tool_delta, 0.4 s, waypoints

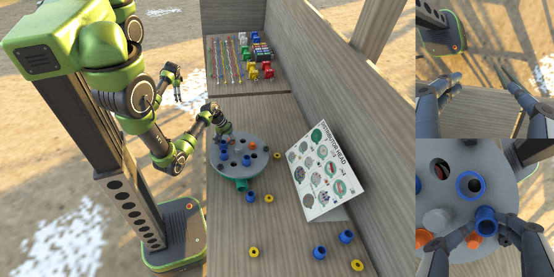R 23 922 848, -3 100 3, -97 -4 24, 29, tips 0 -22 143, 12 24 146, -12 25 146. L -248 851 1218, 0 100 -1, -5 0 100, 79, tips 0 49 145, 12 -47 147, -12 -48 147. Base. Camera 1888, -5 72 69, 100 7 0

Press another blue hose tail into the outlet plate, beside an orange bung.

R500500512500500500485t500534483i500469486m500467485 L500500500500500500501t500500500i500500500m500500500 B500500500
